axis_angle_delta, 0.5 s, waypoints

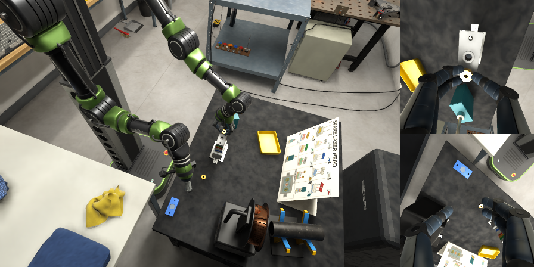R 523 -325 253, -1 1 -100, -67 74 1, 53, tips 0 -36 145, 12 34 146, -12 35 147. L 599 26 164, 11 -2 -99, -99 0 -11, 13, tips 0 16 143, 12 -14 145, -12 -15 145. Base. Camera 660 -606 1054, -16 54 -83, 94 34 4

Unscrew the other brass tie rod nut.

right position: 0.1 0.0 0.0; gripper: 5.3; thumb: 0.0 0.0 0.0; index: 0.0 0.0 0.0; middle: 0.0 0.0 0.0
left position: 0.3 0.1 -0.1; rotation: -0.03 0.06 1.00 76.1; gripper: 0.0; thumb: 0.0 -2.6 -1.3; index: 0.0 1.8 -0.8; middle: 0.0 2.1 -1.0
base: 0.0 0.0 0.0
